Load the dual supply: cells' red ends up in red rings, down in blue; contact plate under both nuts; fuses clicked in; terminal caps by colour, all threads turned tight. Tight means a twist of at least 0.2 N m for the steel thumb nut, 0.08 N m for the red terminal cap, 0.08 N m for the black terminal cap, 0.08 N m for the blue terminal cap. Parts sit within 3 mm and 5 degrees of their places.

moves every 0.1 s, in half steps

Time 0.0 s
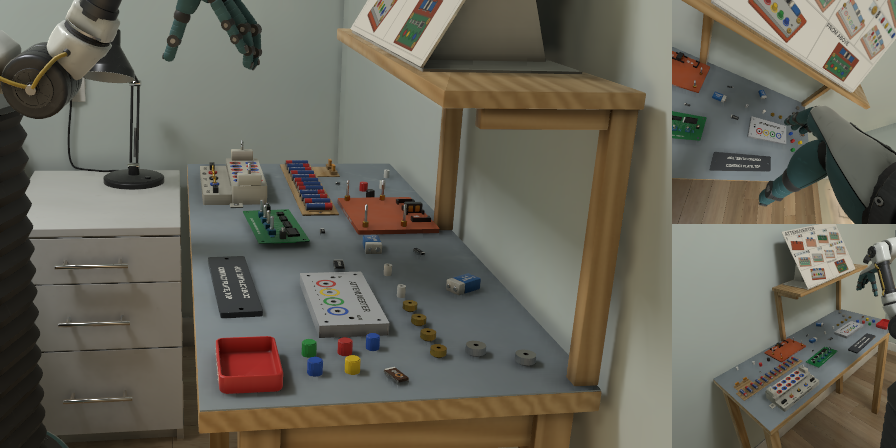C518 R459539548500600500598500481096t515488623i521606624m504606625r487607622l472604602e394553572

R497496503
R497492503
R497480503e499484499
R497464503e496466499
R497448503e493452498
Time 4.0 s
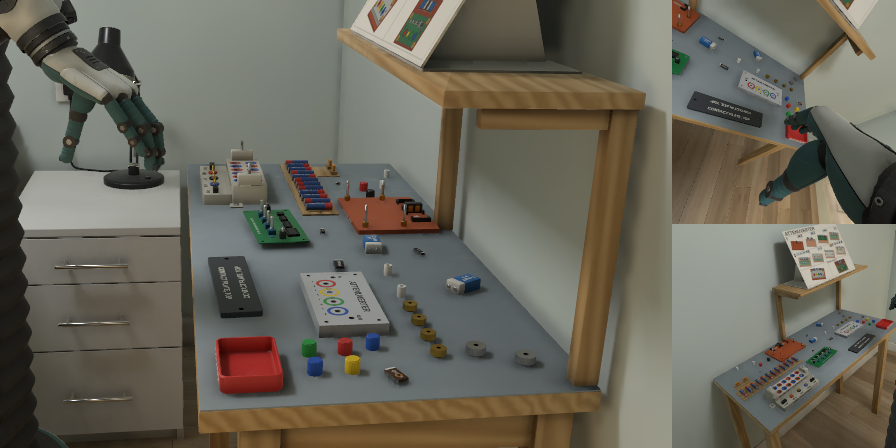C518 R430569517503600498599497487096t515488623i521606624m504606625r487607622l472604602e340558541

R435548496501490501500
R439542500501490501500
R446536505500490503500
R455528508500490503500
R460522508503492503500
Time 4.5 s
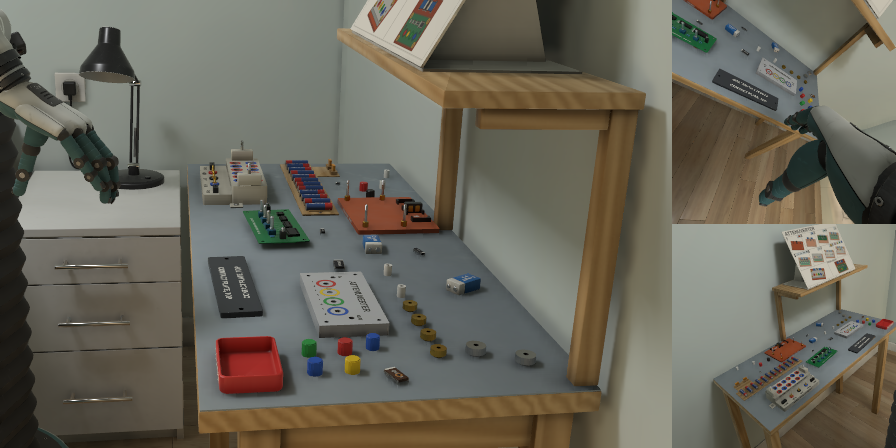C518 R416579517501600499600499496096t515488623i521606624m504606625r487607622l472604602e319559533

R469516508503494503500
R479510507501494501500
R489504505
R494500503
hold
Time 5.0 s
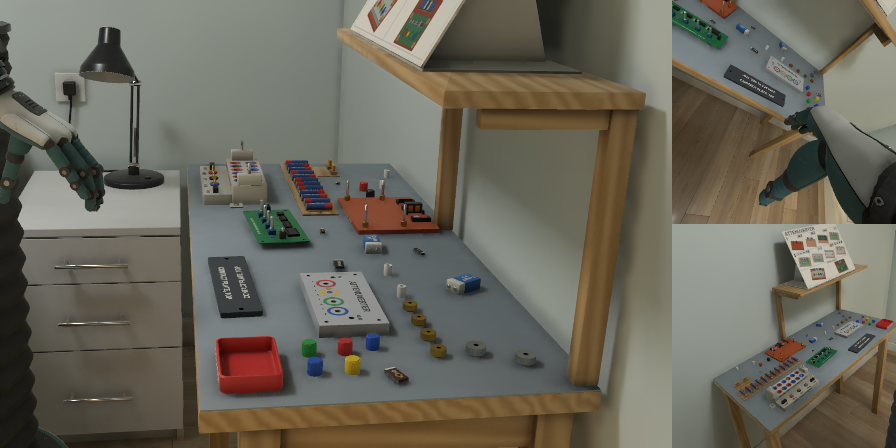C518 R411581518500600500600500499096t515488623i521606624m504606625r487607622l472604602e312557530

hold
hold
hold
R501496504
R501494504
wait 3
Rm500499500
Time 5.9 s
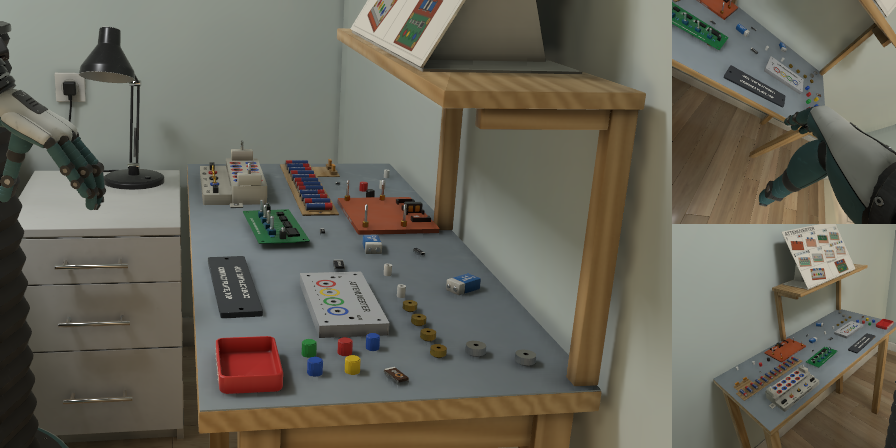C518 R412581518500600500600500499096t515488623i521606624m504606625r487607622l472604602e312557530

Ri498500500m500488501r500494501l500499500
Ri496500500m500457488r500467498l502482507
Ri495500500m501442464r502439474l505451500
Rm502457455r502445453l507438474
Ri498500500m502481466r504470452l505457455
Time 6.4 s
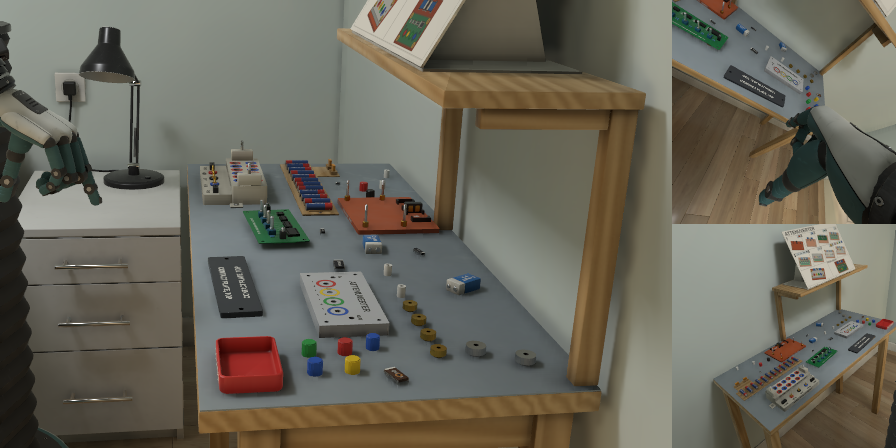C518 R412581518500600500600500499072t515488623i516604624m505546586r490542586l477544591e312557530

Rr502495472l503486462
Rm500498493r500499489l501500480
Rm500500495r500500495
Rl501500496 B500500501
Rm500500499 B500498505
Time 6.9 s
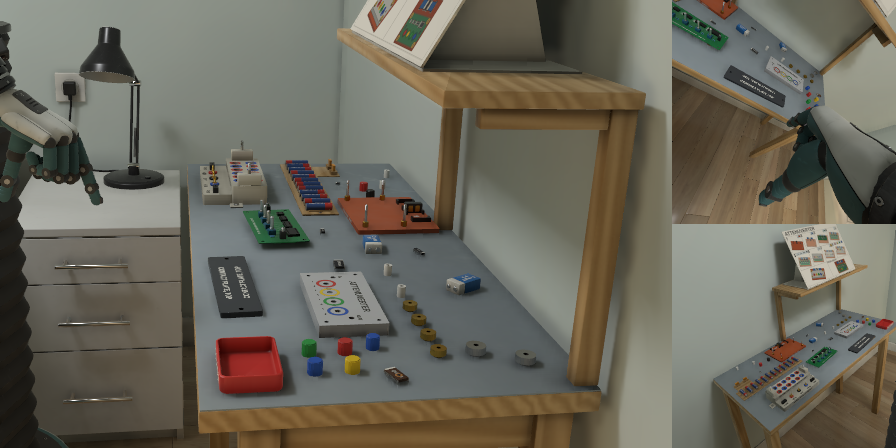C518 R412581518500600500600500499072t515488623i515606624m506544574r490540567l479539560e312557530

B501496512
R501498501 B502494519
B502493525
B503491532
B503489539
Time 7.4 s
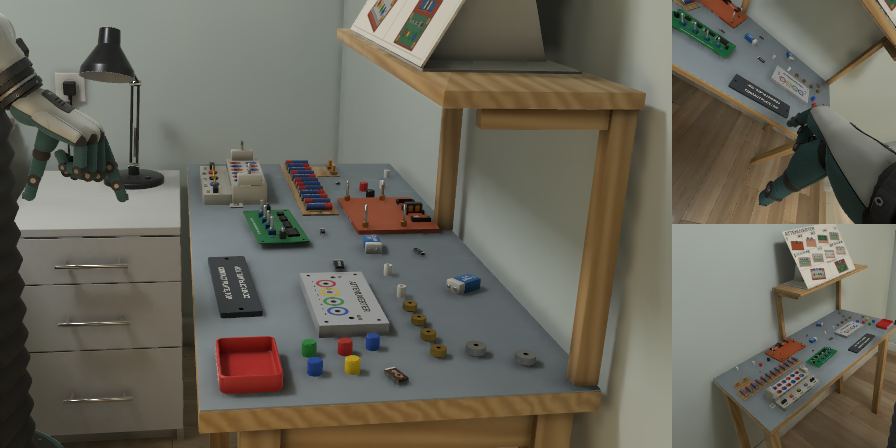C518 R420581523500600500600500508072t515488623i515606624m506544575r490540566l479539560e319557526

B504487545
B504485550
B505483555
B506482561
B506481566
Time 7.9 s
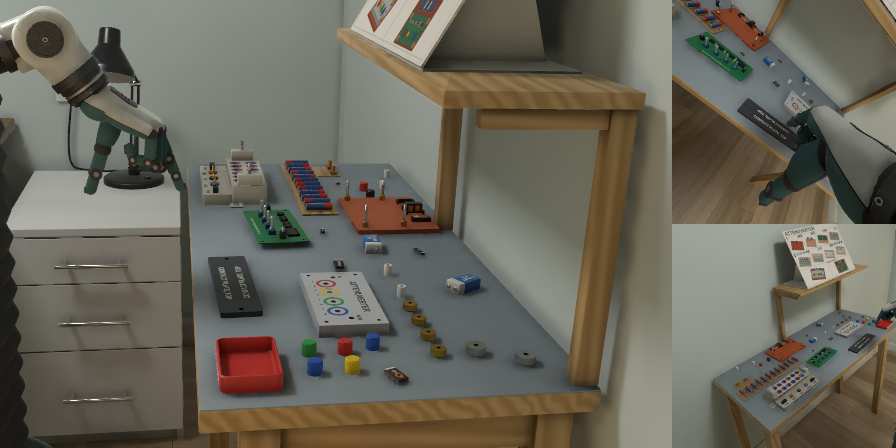C518 R436581534500600500597500525072t515488623i515606624m506544575r490540566l479539560e337557519

B506480570
B507479573
B508477578
B508476581
B508476583
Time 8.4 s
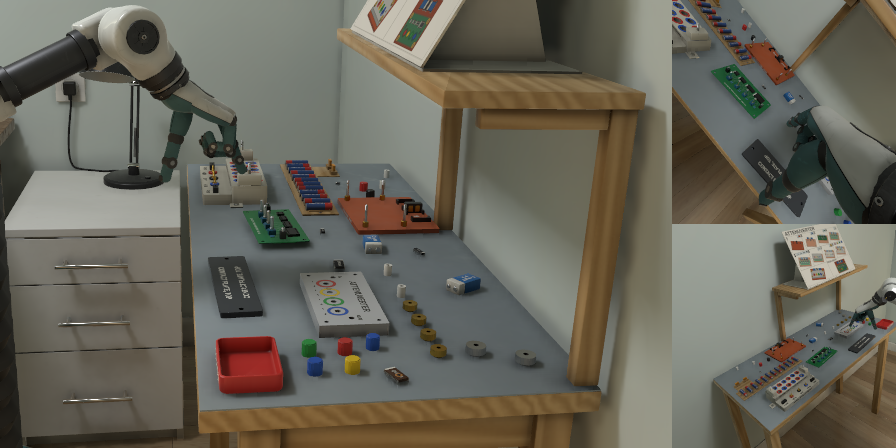C518 R458581559500600500585500553072t515488623i515606624m506544575r490540566l479539560e365557515

B508475585
B509475587
B509475587
B509474589
B508475587
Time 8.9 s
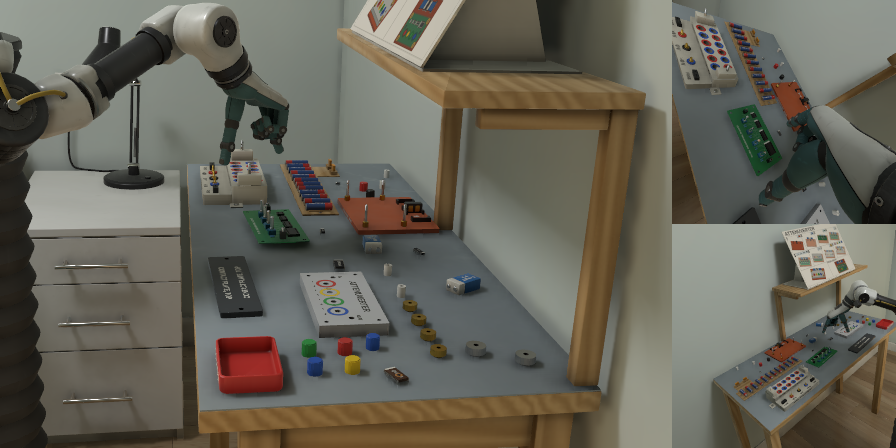C518 R471581591500600500564500577072t515488623i515606624m506544575r490540566l479539560e397557520

B508475587
B508475586
B509475585
B508476582
B508477579
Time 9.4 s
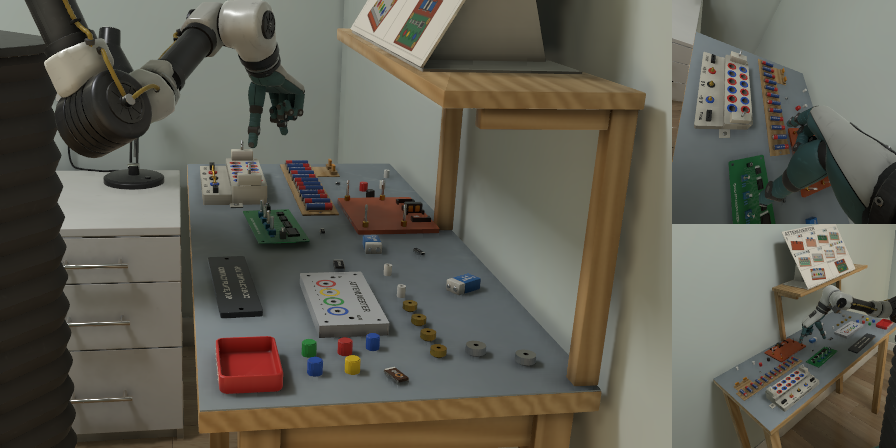C518 R474581621500600500540500592072t515488623i515606624m506544575r490540566l479539560e425557535

B507478576
B507479572
B506480568
B506481564
B506483559
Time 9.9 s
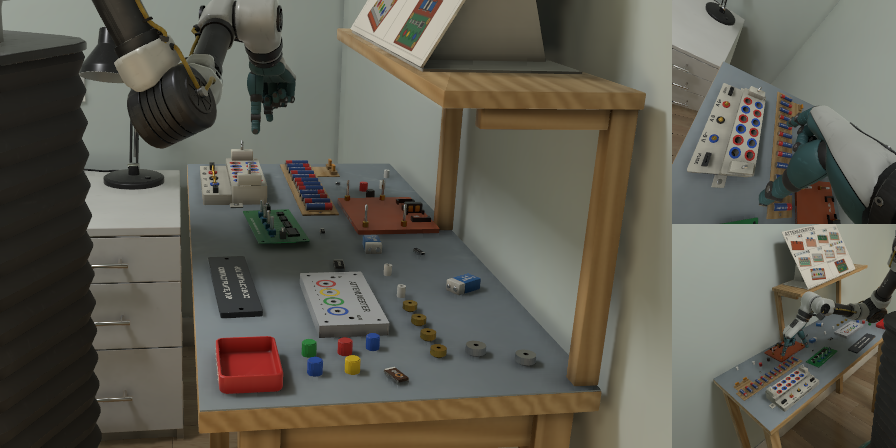C518 R469581651500600500513500599072t515488623i515606624m506544575r490540566l479539560e444557553

B505485554
B504486547
B503488542
R497496500500500500500 B503489536
B502491529
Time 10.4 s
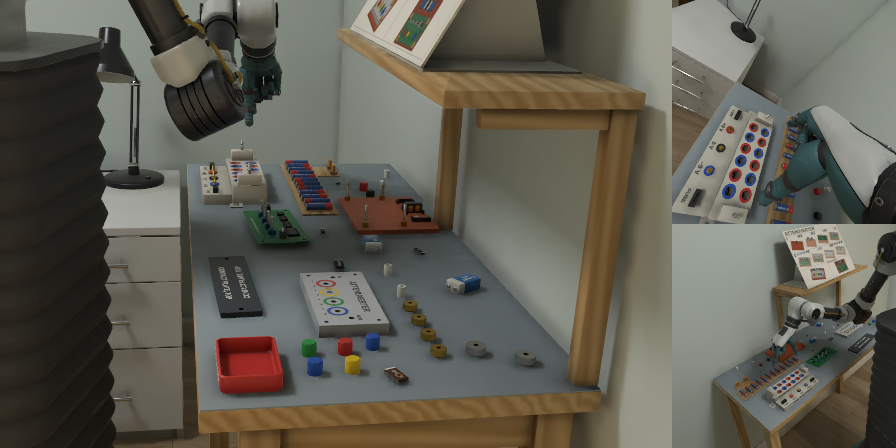C518 R462581667500600500497500600072t515488623i515606624m506544575r490540566l479539560e454557567

B502493523
B502496516
B501498509
hold
hold
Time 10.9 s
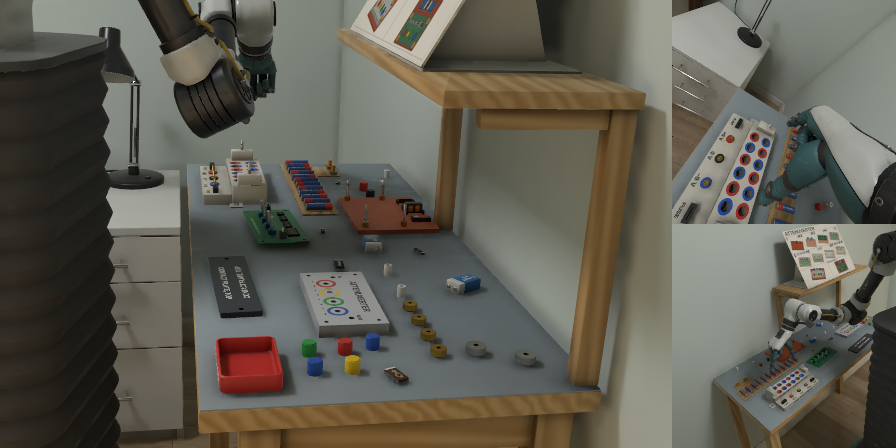C518 R460581672500600500493500600072t515488623i515606624m506544575r490540566l479539560e456557572

hold
hold
hold
hold
hold
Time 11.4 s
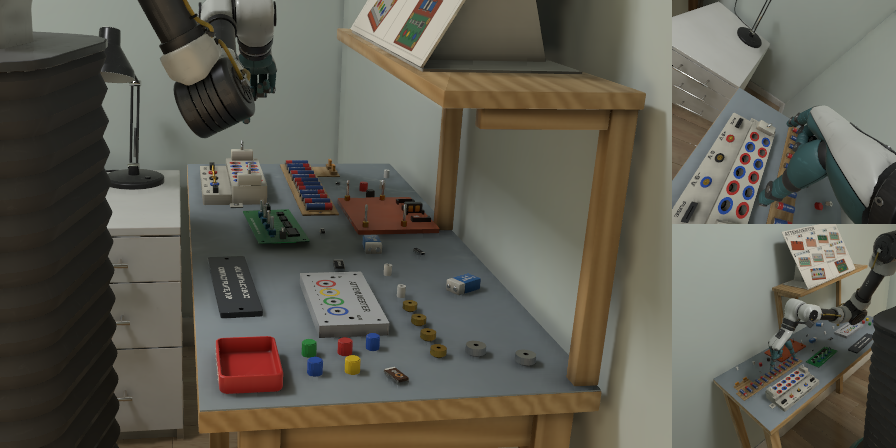C518 R460581671500600500493500600072t515488623i515606624m506544575r490540566l479539560e456557572

R497498503t500503501i500497501
R500500506t500512501i500489501
R503502511i500489501
R505504517t500512500i500487500
R508508523t500511500i500487500
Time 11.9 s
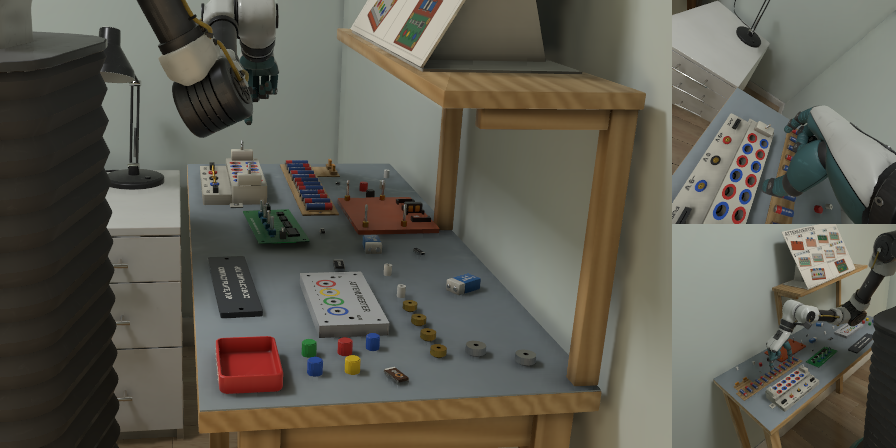C518 R461582674500600500493500600050t515502624i515590625m506544575r490540566l479539560e455557574

R509510530500498500500t500513500i500487500
R512514536t500513500i500487500
R515516541t500512500i500488500
R518518544502498493500t500510500i500488500
R516520546500496486500t500509500i500489500
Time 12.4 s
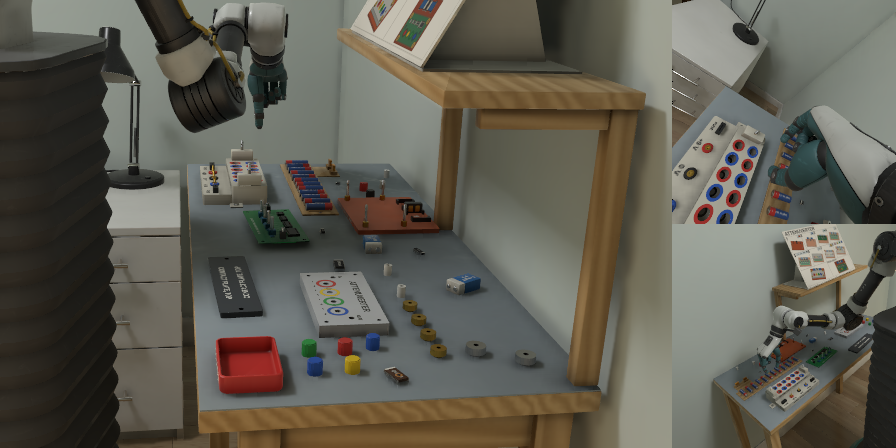C518 R466587684503600500491500600022t515520624i516570625m506543574r490540566l479539560e452558584

R515520547500496480500t500509500i500490500
R513520546502498479500t500510500i500495500
R513520543503498475500t500503500
R512520541502496473500t500510497i501488497m500500499r500500499l500500499
R511520540502496473500t500503500i500498500m501500500r500501500l500499500
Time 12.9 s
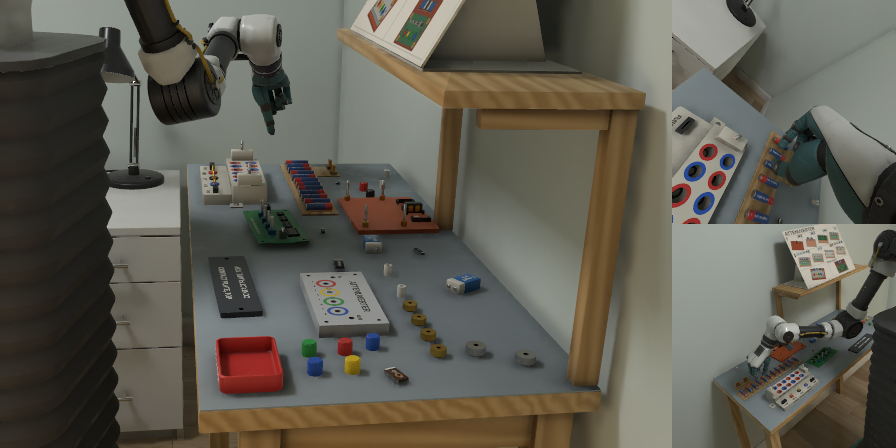C518 R470593696523597501488502599003t515532623i516558624m506543574r490540566l479539559e441559596

R512522538503496472500t501510497i501491497m500500499r500500499l500500499
R511524537503496472500t500499501i499505501m500500501r500500501l500500501
R511524537503496469500t501505499i501495499m500500499r500500499l500500499
R511522534503498469500t499495502i499506502m500500501r500500501l500500501
R508522531503498472500t499497501i499504501
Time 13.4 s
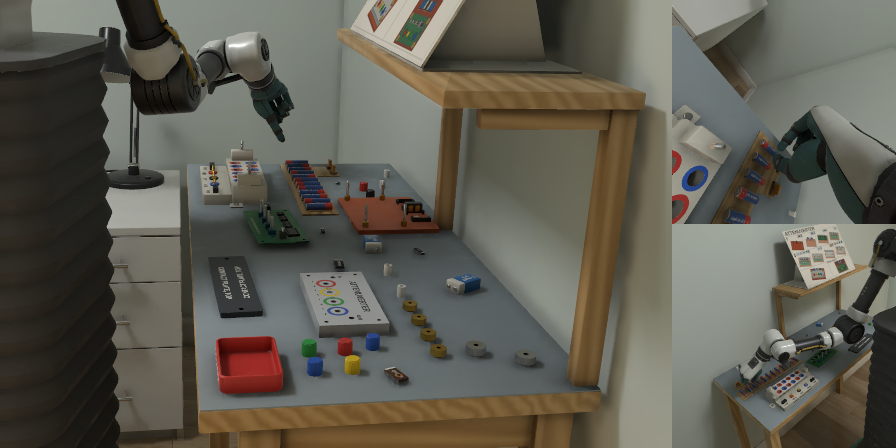C518 R475599705545589504486503599000t516536623i516557624m506544574r490540566l479539559e432558605

R507524527505496473500
R507524524503496475500
R505522517503498477500
R503518514503498480500
R501518510503498483500
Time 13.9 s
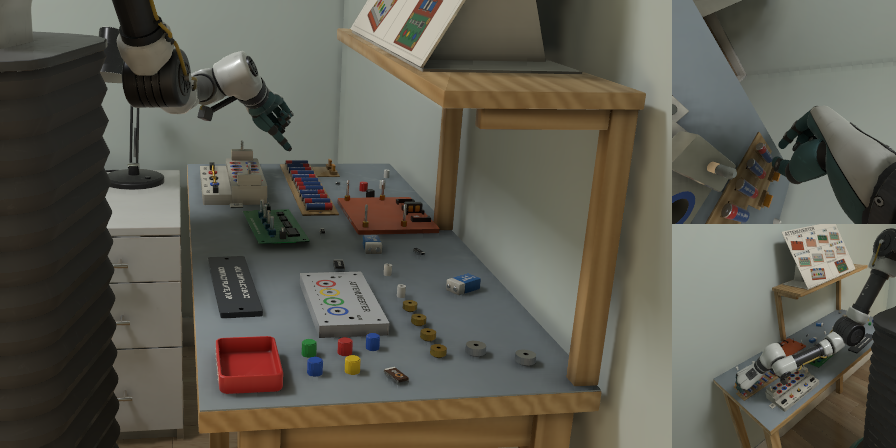C518 R477606712563577508484504599005t515532624i515561625m506544575r490540567l478539560e428557610

R498514507502498487500
R500510503502498490500
R499508501502498493500
R499506499501500496500
R497502500501500496500
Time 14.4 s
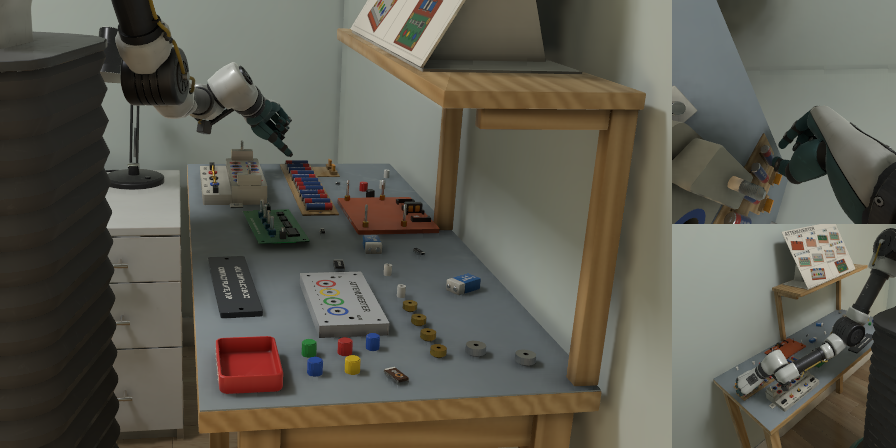C518 R478609713568573509483504598005t515532624i515561625m506544575r490540567l478539560e427556611

hold
hold
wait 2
R499496496
hold
R499496496
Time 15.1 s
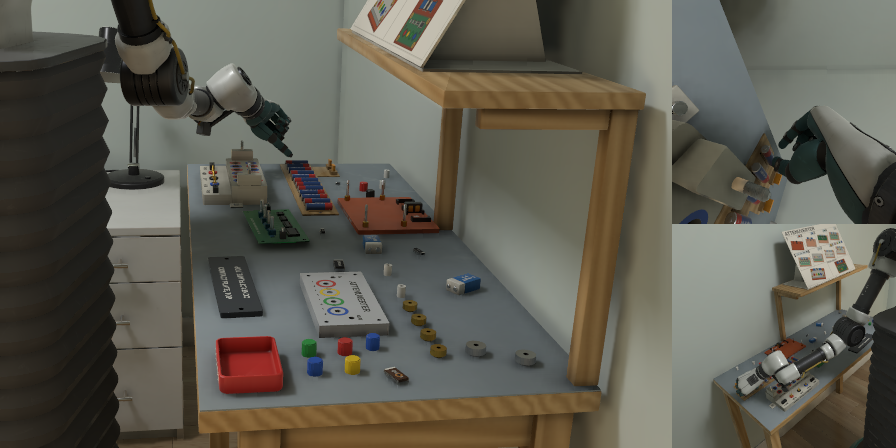C518 R478609713569572509483504599005t515532624i515561625m506544575r490540567l478539560e427556611

hold
hold
hold
R499510499
R500524497500498500500
R500526497
